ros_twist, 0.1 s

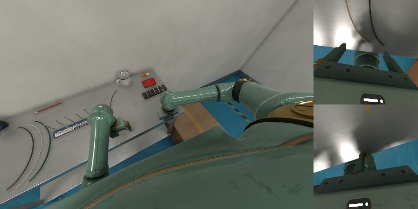R 340 -192 12, 0 -1 -100, -5 -100 1, 10. L 346 91 60, 0 0 -100, 0 -100 0, 110. Camera 113 -27 612, 49 -21 -84, -40 -92 0

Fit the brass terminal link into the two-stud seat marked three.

right_twist: {linear: {x: 0.000, y: 0.000, z: 0.000}, angular: {x: 0.01, y: -0.01, z: 0.50}}
right_gripper: {position: 0.010}
left_twist: {linear: {x: 0.000, y: 0.000, z: 0.000}, angular: {x: 0.00, y: 0.00, z: 0.00}}
left_gripper: {position: 0.110}
